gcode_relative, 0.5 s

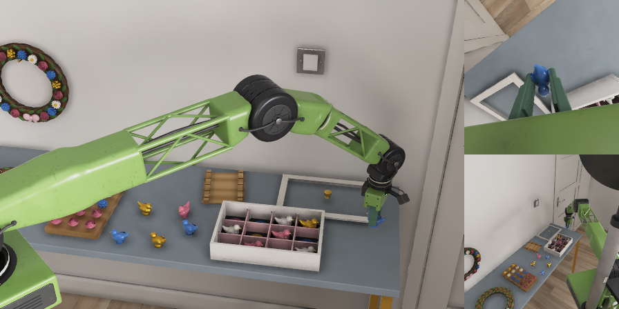R 1112 -203 81, 0 0 -100, -92 -38 0, 26. Base. Camera -139 -1113 1339, 51 65 -56, 78 -63 -2

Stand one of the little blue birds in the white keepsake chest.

G91 G1 X-38.5 Y26.9 Z11.8 A0.2 B-0.1 C-39.0 S19.7
